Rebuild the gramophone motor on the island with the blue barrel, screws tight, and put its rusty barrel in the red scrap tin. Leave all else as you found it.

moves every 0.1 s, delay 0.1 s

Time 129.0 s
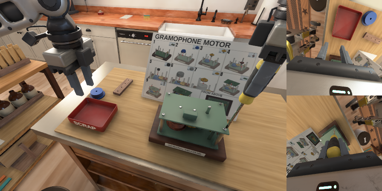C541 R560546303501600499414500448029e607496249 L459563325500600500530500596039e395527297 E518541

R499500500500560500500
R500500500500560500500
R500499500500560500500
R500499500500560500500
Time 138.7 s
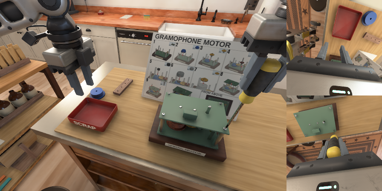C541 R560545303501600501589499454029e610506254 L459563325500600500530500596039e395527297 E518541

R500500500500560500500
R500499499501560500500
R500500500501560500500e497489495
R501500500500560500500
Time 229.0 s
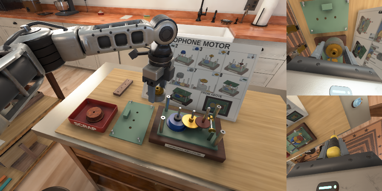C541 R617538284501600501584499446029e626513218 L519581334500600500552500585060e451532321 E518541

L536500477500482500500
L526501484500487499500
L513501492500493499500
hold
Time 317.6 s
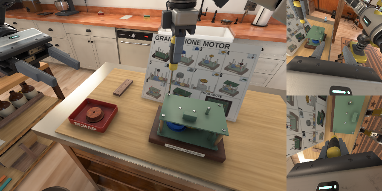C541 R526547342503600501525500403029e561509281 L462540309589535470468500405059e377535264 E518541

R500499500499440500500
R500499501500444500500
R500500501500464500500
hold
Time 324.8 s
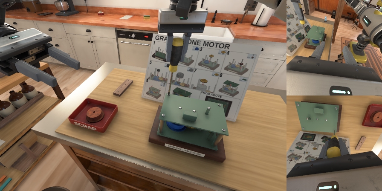C541 R526548342499600497402500522029e560508281 L462540309589535470468500405059e377535265 E518541

R500504500499561500500
R500504500499561500500
R499504500499561500500
R499504500499561500500
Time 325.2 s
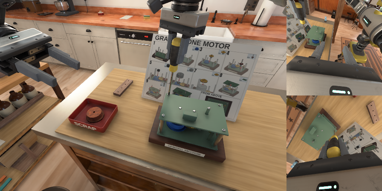C541 R526549342497600499456500590029e562506280 L462539309589535470468500405059e377535265 E518541

R500504501499561500500
R500504501499561500500
R500504501499561500500
R500504500500557500500
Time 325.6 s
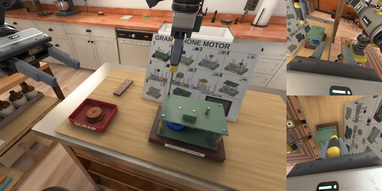C541 R526549342497600502551500586029e563504279 L462539309589535470468500405059e377535265 E518541

R500504500500537500500
hold
R500504501499503500500
hold
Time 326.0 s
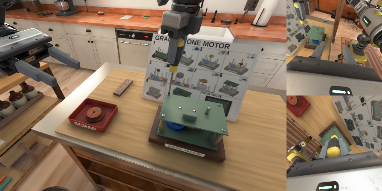C541 R526549342497600503569500573029e563503279 L462539309589535470468500405059e377535265 E518541

hold
R500499500
R500495500500496500500
R500494500500476500500
R499497499500453500500
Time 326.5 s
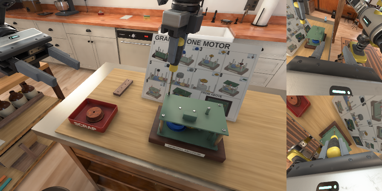C541 R526547342497600502564500577029e563503279 L462540309589535470468500405059e377535264 E518541

R499500499500442499500
R500500500500440499500
R500499500500440500500
R500500499500440500500
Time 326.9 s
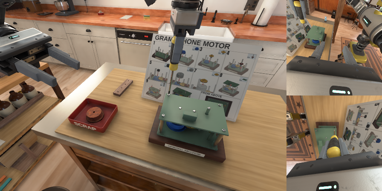C541 R525547342497600499485500599029e561506280 L462539309589535470468500405059e377535264 E518541

R501500499500440500500
R500500500500440500500
R500500500500440500500
R500500500500440500500
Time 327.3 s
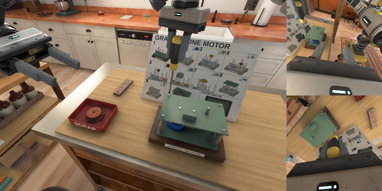C541 R526547341499600497408500540029e559508281 L462539309589535470468500405059e377535264 E518541

R501500500500440500500
R501500500500440500500
R500500500500439500500
R500500500500439500500
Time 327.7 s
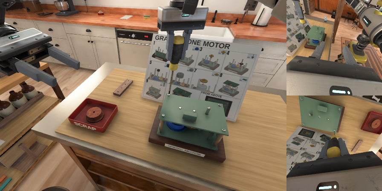C541 R526547341501600497407500464029e559509281 L462540309589535470468500405059e377535264 E518541

R500500500500440500500
R501500500500440500500
R501500501500440500500
R500500501500440500500
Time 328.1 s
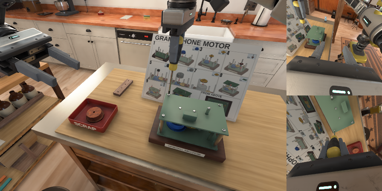C541 R526547341504600499470500405029e560509281 L462540309589535470468500405059e377535264 E518541

R499500500500440500500
R500500500500440500500
R500500501499440500500
R500500501500444500500
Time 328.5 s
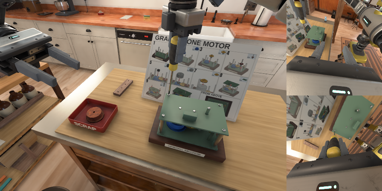C541 R526547342503600502555500417029e562510282 L462540309589535470468500405059e377535264 E518541

R499504500500464500500
R500507500500491500500
R500506500500523500500
R500505500500547500500
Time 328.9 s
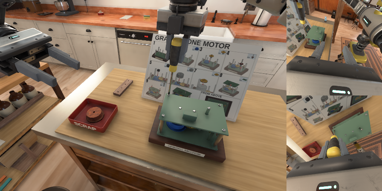C541 R526548342502600503576501436029e563511282 L462539309589535470468500405059e377535265 E518541

R500504500499558500500e495496499
R500504500499561500500
R500504499500562500500
R500504499500561500500
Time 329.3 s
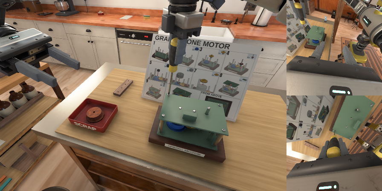C541 R526549342503600501500501400029e561509282 L462540309589535470468500405059e377535265 E518541

R500504500499561500500
R500504500499561500500
R499504500499561499500
R500504500499561500500
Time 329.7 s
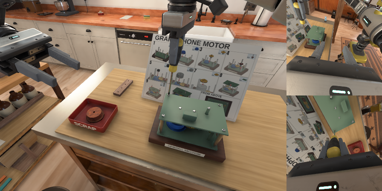C541 R526549342502600498430500429029e559509282 L462540309589535470468500405059e377535265 E518541

R500504500500562500500
R499504499500562500500
R499504500499561500500
R499504501499561500500
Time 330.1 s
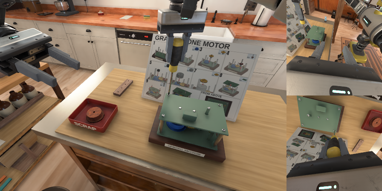C541 R526549341499600497402500522029e560508281 L462540309589535470468500405059e377535265 E518541

R499504500499561500500
R500504500500561500500
R500504500500561500500
R500504501499561500500
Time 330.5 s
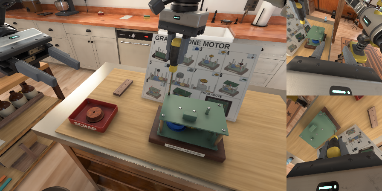C541 R526549341497600499446499584029e562507281 L462540309589535470468500405059e377535265 E518541

R500504501499561500500
R500504501499562500500
R500504501499562500500e501492496
R500503501500557500500
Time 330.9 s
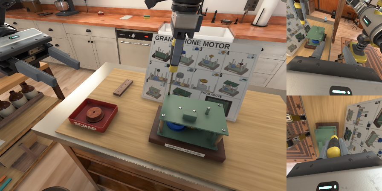C541 R525549342497600501532500595029e563504279 L462540309589535470468500405059e377535265 E518541

R500499500500536500500
R500495500499510500500
R500494500499478500500
R499497499500453500500
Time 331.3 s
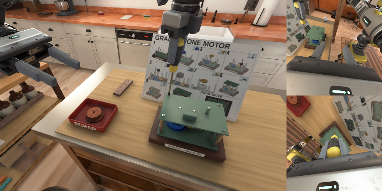C541 R526547342497600501557501582029e562503279 L462539309589535470468500405059e377535264 E518541

R500500499501442500500
R501500500500441500500
R500500500500440500500
R499500500500440500500
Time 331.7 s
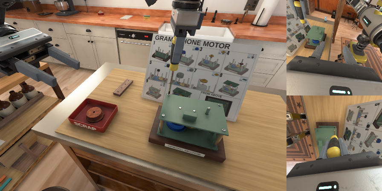C541 R526547341497600499485501599029e561505280 L462539309589535470468500405059e377535264 E518541

R500500500500440500500
R501500499500440500500
R501500499501440500500
R500500500501440500500
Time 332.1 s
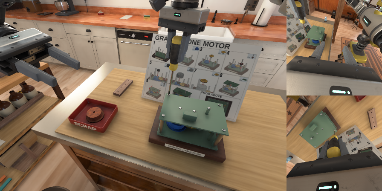C541 R526547341498600497414500550029e560507281 L462540309589535470468500405059e377535264 E518541

R500500500500440500500
R500500500500439500500
R501500501500440500500
R501500500500440500500
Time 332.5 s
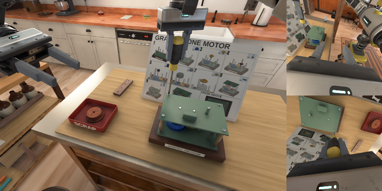C541 R526547341501600497407500464029e559508281 L462540309589535470468500405059e377535264 E518541

R500499500500440500500
R500499500500440500500
R500500500500440500500
R500501501500440500500
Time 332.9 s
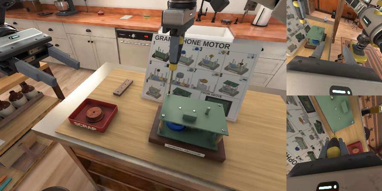C541 R526547341503600499470500405029e560509281 L462540309589535470468500405059e377535264 E518541

R500500501500440500500
R500500501500439500500
R500500500500439500500
R500500500500444500500
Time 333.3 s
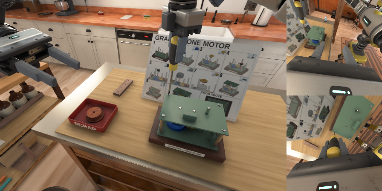C541 R526548342503600502556500417029e563510281 L462540309589535470468500405059e377535264 E518541

R500499500500465500500
hold
R500500500500498499500
hold
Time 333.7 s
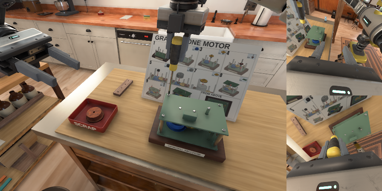C541 R526547342502600503585500447029e563510281 L462540309589535470468500405059e377535264 E518541

R500500500500500500500
hold
R500504500
R500508500500504500500
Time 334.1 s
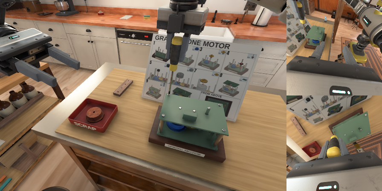C541 R526548342502600503585500447029e563510282 L462540309589535470468500405059e377535264 E518541

R500506500500524500500
R500505500500547500500
R500504500499558500500
R500504500499561500500
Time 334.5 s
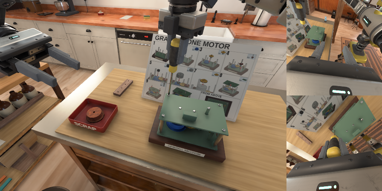C541 R526549342503600501533500406029e562510282 L462540309589535470468500405059e377535265 E518541

R500504500500561500500
R500504499500561500500
R500504500500560500500
R500504500499560500500e496497499
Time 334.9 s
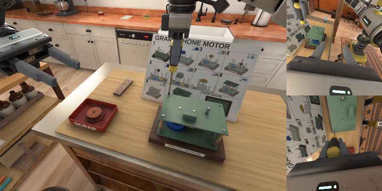C541 R526549342503600499447500415029e560510282 L462540309589535470468500405059e377535265 E518541

R500504500499561500500
R499504500500561500500
R499504500500561500500
R500504500500561500500
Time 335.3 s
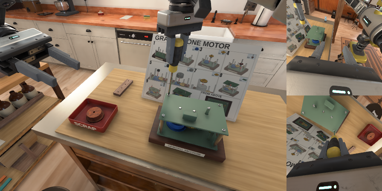C541 R526549341501600497403500477029e560508281 L462540309589535470468500405059e377535265 E518541

R500504500499561500500
R500504501499561500500
R499504501499561500500
R499504500500560500500
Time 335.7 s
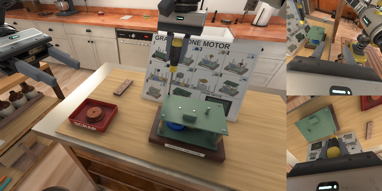C541 R526549342498600497422500562029e561507281 L462540309589535470468500405059e377535265 E518541

R500504500500560500500
R500504501499561500500
R500504501499561500500
R500504501499561500500
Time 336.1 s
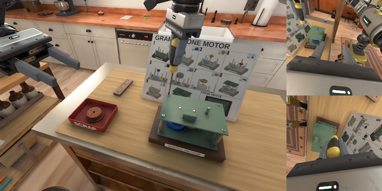C541 R525549342496600500499500600029e563505280 L462540309589535470468500405059e377535265 E518541

R500504501499561500500
R500503501499557500500
R500499500499536500500
R500495500500509500500
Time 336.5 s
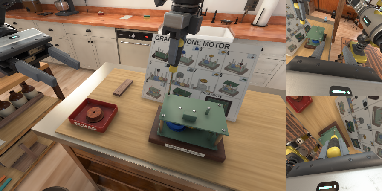C541 R526549342497600502567500574029e563503279 L462540309589535470468500405059e377535264 E518541

R500494499500477500500
R500496499500453500500
R500500500500443499500
R500501500500441499500
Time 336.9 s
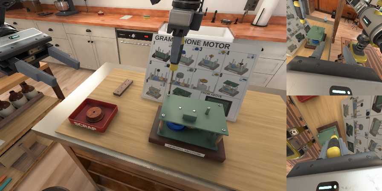C541 R526547342497600500518500598029e562505279 L462539309589535470468500405059e377535264 E518541

R500500499500440500500
R500500499500440500500
R500500500500440500500
R500500500500440500500
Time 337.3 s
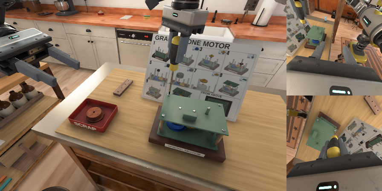C541 R526547341498600498435500576029e561507281 L462539309589535470468500405059e377535264 E518541

R500500500500439500500
R501500500500439500500
R500500500500440500500
R501500500500440500500
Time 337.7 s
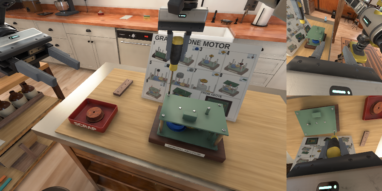C541 R526548341500600496400500497029e559508281 L462540309589535470468500405059e377535264 E518541

R500499500500440500500
R500499500500440500500
R500500500500440500500
R501500500500440500500
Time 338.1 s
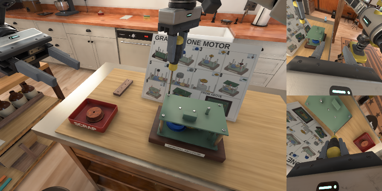C541 R526547341503600499449500414029e559509281 L462540309589535470468500405059e377535264 E518541

R501500501500440500500
R500500501500440500500
R499500500499439500500
R500500500500440500500
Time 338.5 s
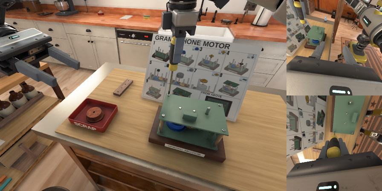C541 R526547342503600501525500403029e561509281 L462540309589535470468500405059e377535264 E518541

R500500501500440500500
R500501501500444500500
R500504500500465500500
R500507500500491500500
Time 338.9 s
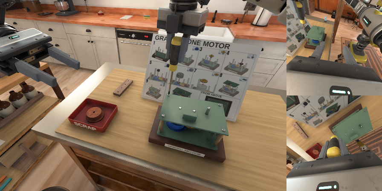C541 R526548342502600503584500446029e564511282 L462540309589535470468500405059e377535264 E518541

R500506500499521500500
R500505500499544500500
R500504499499554500500e496496499
R500504499500557500500
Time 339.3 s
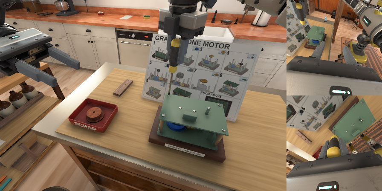C541 R526549342503600502537501407029e563510282 L462540309589535470468500405059e377535265 E518541

R500504499500557500500
R500504500499557500500
R500504500499557500500
R499504500499558500500
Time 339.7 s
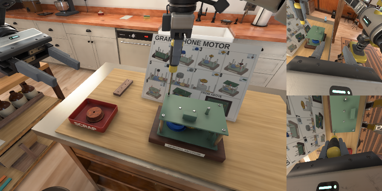C541 R526549342503600499466500406029e561509282 L462540309589535470468500405059e377535265 E518541

R499504500500558500500
R499504500500557500500
R500504500500557500500
R500504500499557500500
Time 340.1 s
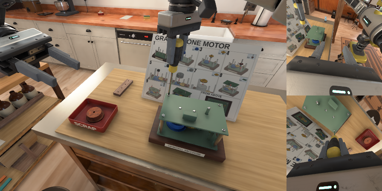C541 R526549341501600497404500473029e560509281 L462540309589535470468500405059e377535265 E518541

R500504501499557500500
R499504501499558500500
R499504500500558499500
R500504500500554500500
